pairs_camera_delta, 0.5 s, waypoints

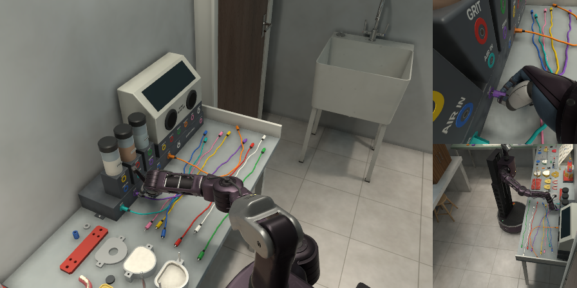R -279 187 1332, -66 56 50, 44 -24 86, 0, tips 11 31 103, 13 50 106, 5 37 53, -9 36 47, -18 35 43. Base. Camera 1012, 0 -79 -62

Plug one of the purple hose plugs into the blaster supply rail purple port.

position x=-2 y=+0 z=+0 rotation rx=+0.0 ry=-0.6 rz=-0.3 grip=+4 thumb thumb_x=+0 thumb_y=-3 thumb_z=+0 index index_x=+0 index_y=+4 index_z=+0 middle middle_x=+0 middle_y=+0 middle_z=+0 ring ring_x=+1 ring_y=-1 ring_z=+0 little little_x=+1 little_y=-1 little_z=+1 | base forward=+0 left=+0 turn_left=+0.0
